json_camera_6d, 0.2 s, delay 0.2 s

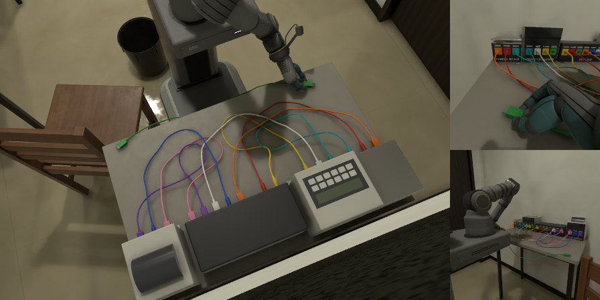R 253 -211 1093, 71 30 64, -9 93 -35, 5, tips 14 26 104, 13 51 105, 5 36 59. Base. Camera 974, -5 -35 -94
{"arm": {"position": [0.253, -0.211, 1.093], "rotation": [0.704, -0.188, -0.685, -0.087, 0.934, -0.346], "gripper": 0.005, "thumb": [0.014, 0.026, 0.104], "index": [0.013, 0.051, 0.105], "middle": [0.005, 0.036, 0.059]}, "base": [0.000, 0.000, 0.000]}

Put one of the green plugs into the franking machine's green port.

{"arm": {"position": [0.254, -0.209, 1.085], "rotation": [0.703, -0.179, -0.688, -0.100, 0.933, -0.345], "gripper": 0.000, "thumb": [0.015, 0.046, 0.097], "index": [0.016, 0.032, 0.098], "middle": [0.005, 0.037, 0.055]}, "base": [0.000, 0.000, 0.000]}
